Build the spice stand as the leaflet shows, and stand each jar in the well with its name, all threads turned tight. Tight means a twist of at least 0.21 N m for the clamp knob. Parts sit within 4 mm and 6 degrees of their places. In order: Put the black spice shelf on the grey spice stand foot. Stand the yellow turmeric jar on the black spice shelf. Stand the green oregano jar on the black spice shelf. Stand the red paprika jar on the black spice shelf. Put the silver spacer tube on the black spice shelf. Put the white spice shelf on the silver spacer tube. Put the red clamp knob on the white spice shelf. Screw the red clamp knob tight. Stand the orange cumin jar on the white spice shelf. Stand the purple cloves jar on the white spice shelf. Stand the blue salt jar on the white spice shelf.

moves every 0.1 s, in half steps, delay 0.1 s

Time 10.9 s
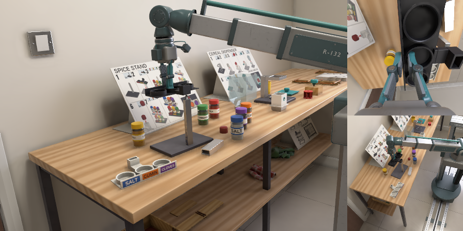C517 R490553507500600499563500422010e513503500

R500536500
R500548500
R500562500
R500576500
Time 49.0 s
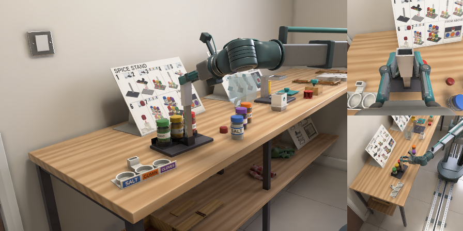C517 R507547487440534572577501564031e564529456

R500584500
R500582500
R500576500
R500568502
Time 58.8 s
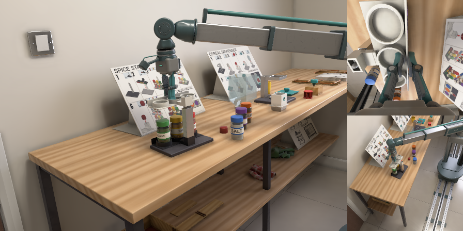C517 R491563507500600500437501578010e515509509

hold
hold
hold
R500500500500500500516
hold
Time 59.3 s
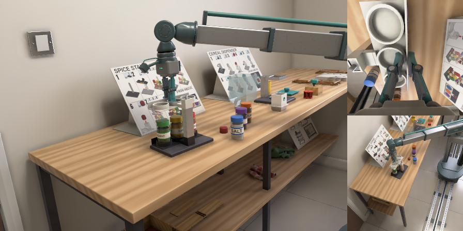C517 R491564507500600500437501578010e515511509

hold
hold
hold
hold
R500492500
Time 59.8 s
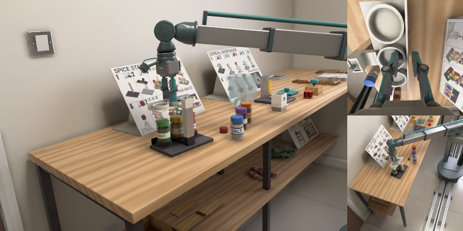C517 R491564507500600500437501578026e515511509

R500478500
R508458504500494500500
R518440507500484500500
R543442516500464500530
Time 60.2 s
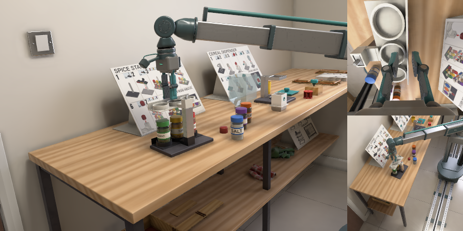C517 R491559507500600500436501577026e515508509

R571462524500442500500
R598490533500420500500
R614506538500406500500
R620514540500400500500
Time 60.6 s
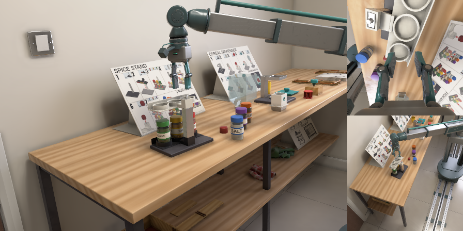C517 R504553512500600500412500547044e526501512

R622518542500398500500
R616522540500398500500
R608532537500396500500
R590546531500396500500
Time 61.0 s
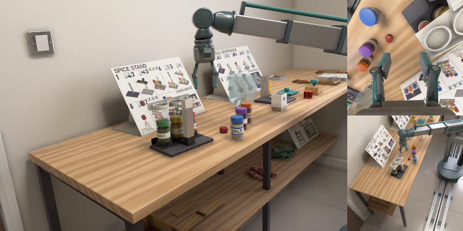C517 R526557519500600500401500487056e548504519

R571564526500396500500
R551582519500398500500
R533598510502398500500
R518602505502406500500
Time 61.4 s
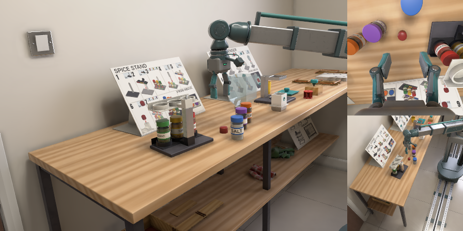C517 R538569523500600499428499430056e562514523

R506596502502416500500
R502578500500434500500
R500556500500454500500
R500532500500474500500
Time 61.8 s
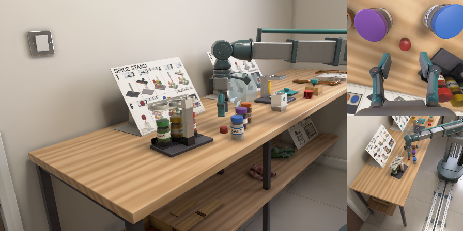C517 R539585524500600500470500405056e564529524

R500514500500488500500
hold
hold
hold
R500510500500496500500
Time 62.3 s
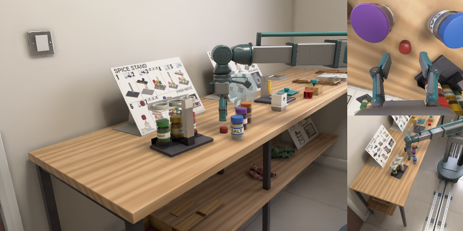C517 R539588524500600500478500403056e564532524

R500522500500490500500
R500542500500484500500
R500556500500482500500
R500554500
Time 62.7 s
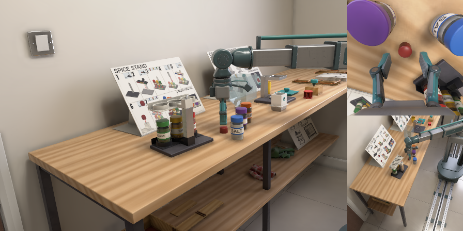C517 R539593524500600500484500401056e564535524

R500544500500494500460
R500526500500498500460
R500514500500498500460
hold
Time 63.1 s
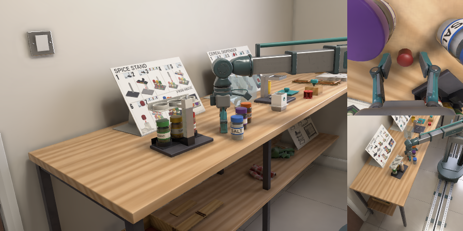C517 R539600524500600500488500401053e564543524

R500502500500500500460
R500500500500500500464
hold
hold
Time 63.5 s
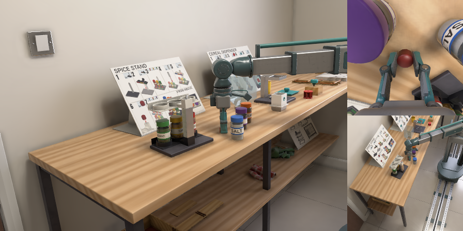C517 R539600524500600500489500401030e564543524

hold
hold
R500486500
R500468500
R500434500
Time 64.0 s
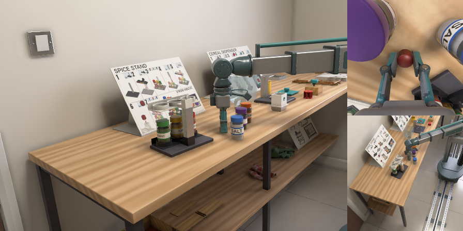C517 R539599524500600500489500401030e564543524

R500404500
R496374498500496500500
R492362492500486500500
R479366477500462500500
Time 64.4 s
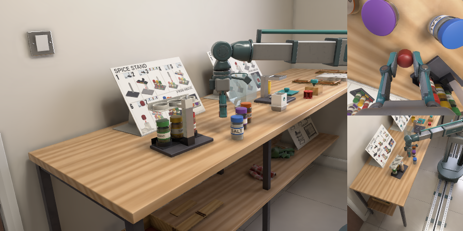C517 R539581524500600500490500400030e564530524

R464380464500436500500
R452406452500414500500
R445430447500404500500
R443452445500400500500
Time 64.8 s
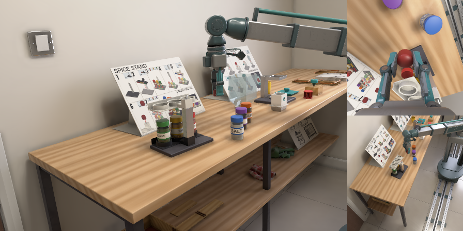C517 R533561517500600500530500404030e559511519

R443464443500400500500
R445470445500400500500
R445472445500400500500
R445472445500402500500
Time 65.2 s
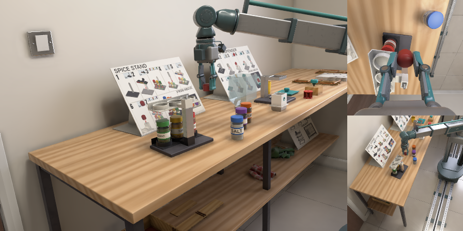C517 R523554507500600500580500440030e548504510

R445472445500402500500
R445472445500402500500
R445472447500402500500
R449474451500410500500
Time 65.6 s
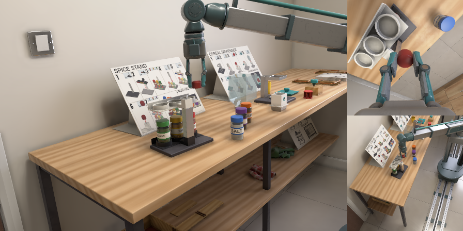C517 R513549497500600500600500496030e538499501

R458478456498422500500
R468484470498442500500
R481490479500462502500
R489494489500480502500
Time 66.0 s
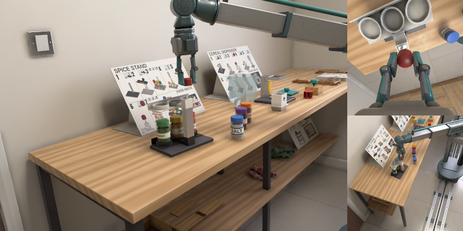C517 R506546490500600500592500540030e530495494

hold
hold
hold
R500510502
R500522502
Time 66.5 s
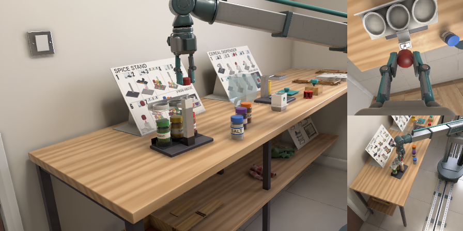C517 R505545489499600500589500545030e529494493

R500538502
R500544500502500500500
R500540500
R500530498
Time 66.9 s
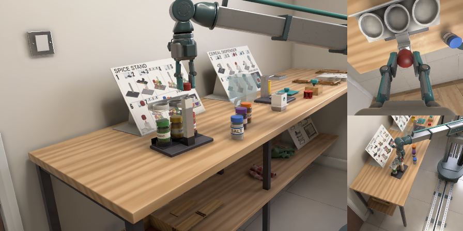C517 R505551490500600500589500545030e529499493

R500520500
R500514500
hold
R500504500
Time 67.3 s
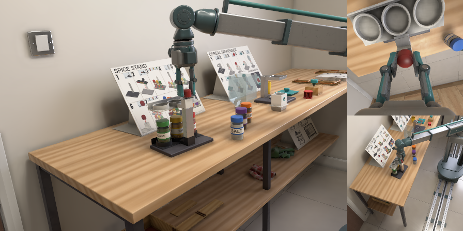C517 R505555489500600501589500545030e529503493

hold
hold
R500500500500526500500
R500502500498556498500
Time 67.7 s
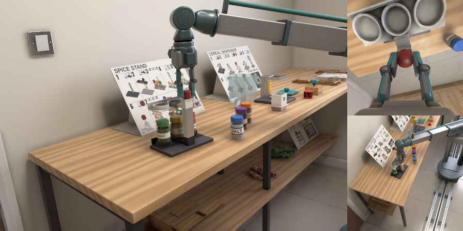C517 R505556489500600501589500545030e529504493

R500502500498594498500
R500502500498618500500
R500502500498634500500
R500502500498638500500
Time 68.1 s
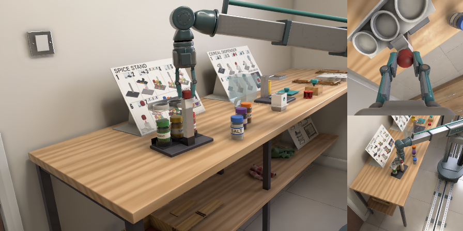C517 R505556489500600500600500498030e529504493

R500502500498640500500
R500502500498640500500
R500502500498642500500
R500502500500642500500
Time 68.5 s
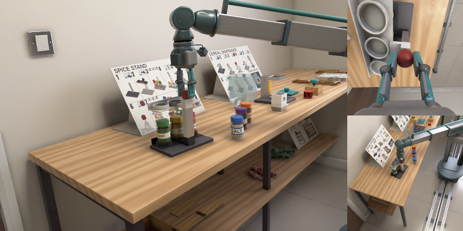C517 R505556489500600500564500423030e529504493

R500502500500642500500
R500502500500640500500
R500502500500640502500
R500502500500640502500
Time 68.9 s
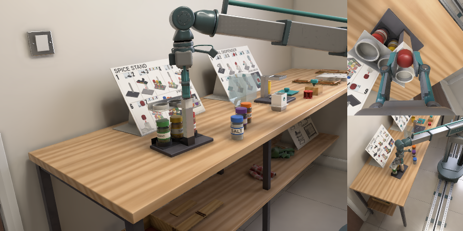C517 R505556489500600500483500401030e529504493

R500502500500642502500
R500502500500642502500
R500502500500642502500
R500502500500640500500
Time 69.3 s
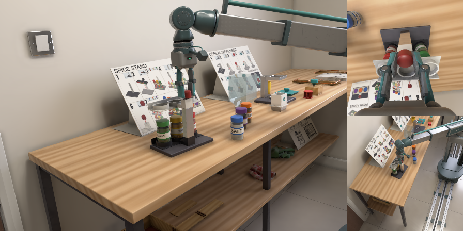C517 R505556489500600500414500449030e529504493

R500502500500640500500
R500502500500640500500
R500502500502642500500
R500502500502638500500
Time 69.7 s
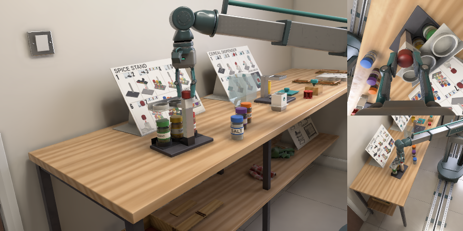C517 R505556489500600500406500533030e529504493

R500502500502620500500
R500502500502594500500
R500502500502558500500
R500502500502528500512
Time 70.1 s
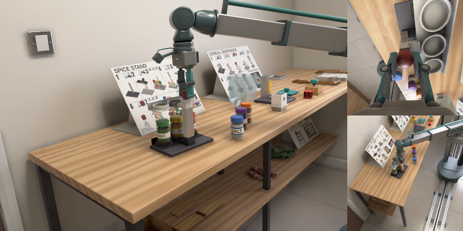C517 R505556489500600500453500588030e529504493

hold
hold
hold
R500500500500498500500
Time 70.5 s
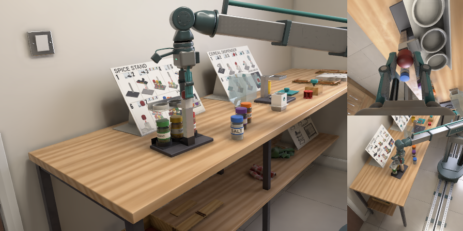C517 R505556489500600500465500594037e529504493

hold
R500500500500494500500
R500500500500472500500
R500500500500444500500
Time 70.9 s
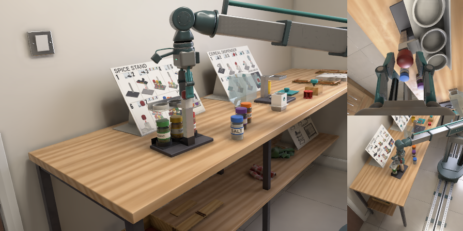C517 R505556489500600500464500593042e529504493

R500500500500408500500
R500500500500382500500
R500500500500366500500
R500500500500358500500
